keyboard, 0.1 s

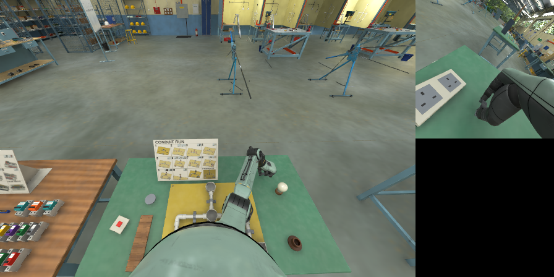R 390 855 513, 0 100 0, 100 0 -3, 9, tips 19 35 149, 21 74 151, 8 53 78, -14 50 71. Base. Head 0 45. Camera 891, 0 71 71, 100 0 0

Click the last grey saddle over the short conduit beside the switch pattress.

> a4 r14 s1 q5 x9 middle 0 1 -1
